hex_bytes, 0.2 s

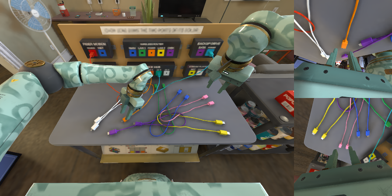R 280 300 297, 14 98 14, -73 1 68, 34. L -105 430 246, -39 86 -33, 64 0 -77, 34. Base. Head 0 51. Camera 479, 0 78 63, 100 0 0

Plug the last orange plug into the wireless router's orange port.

800800800800800800B0887C80E8C87F07FF7E8B05800800800800800
